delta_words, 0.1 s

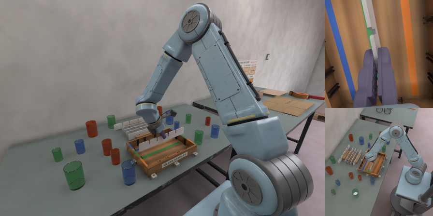R 9 370 602, 37 89 28, 59 1 -81, 3. Base. Camera 476, 0 35 94, 100 -1 0

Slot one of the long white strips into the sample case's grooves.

R right 7 down 6 near 10 tipaway 0 close 3 B500500500
